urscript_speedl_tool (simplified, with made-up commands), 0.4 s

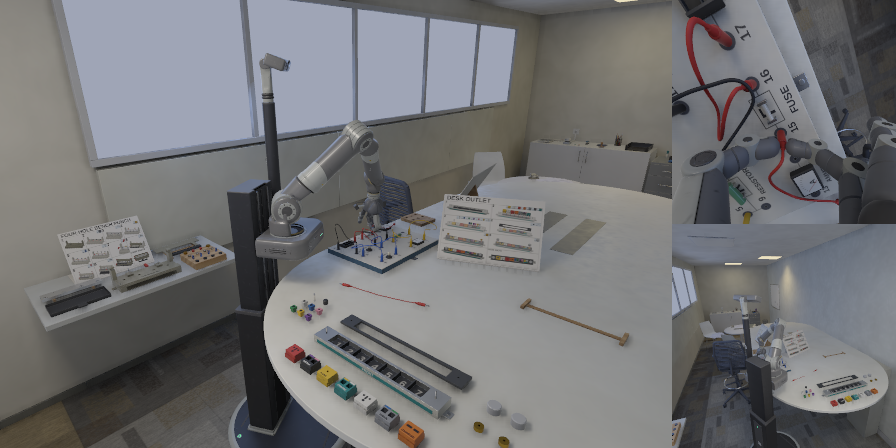R 167 745 1916, -2 100 8, -26 -8 96, 6, tips 0 -17 157, 30 111 167, 0 12 159, -30 112 167. Base. Camera 798, -1 35 94, 100 2 0

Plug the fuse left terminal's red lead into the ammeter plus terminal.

speedl(in_tool([0.047, 0.006, -0.062, 0.00, 0.00, 0.00]), a=5)
rq_move(220)
set_thumb([0.000, -0.003, 0.003])
set_index([0.000, 0.014, -0.013])
set_middle([0.000, 0.001, 0.002])
set_ring([0.000, 0.016, -0.015])
set_base([0.000, 0.000, 0.000])
